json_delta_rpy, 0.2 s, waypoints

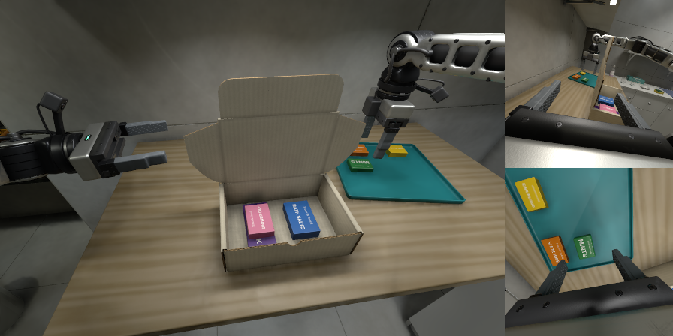R 555 -337 983, -1 0 -100, -99 12 1, 84. L 469 139 1067, 21 -98 0, -98 -21 0, 100. Base. Head -4 40. Camera 125 -6 1279, 76 -5 -64, -7 -100 0

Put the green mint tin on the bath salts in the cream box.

{"right": {"position": {"x": 9.9, "y": 0.0, "z": -4.4}, "rotation": {"roll": -0.3, "pitch": -0.5, "yaw": -0.2}}, "left": {"position": {"x": -0.5, "y": -0.1, "z": 0.2}}, "head": {"pan": 0.2, "tilt": 0.0}}
